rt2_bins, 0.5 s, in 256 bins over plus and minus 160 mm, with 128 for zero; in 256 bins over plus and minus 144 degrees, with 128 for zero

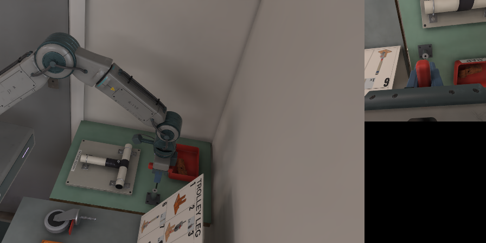R 639 74 128, 0 0 -100, -3 100 0, 17. Base. Camera 622 -705 1041, 5 76 -65, 98 10 19

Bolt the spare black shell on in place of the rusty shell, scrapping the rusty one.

0 127 128 119 128 128 130 254 128 128 128
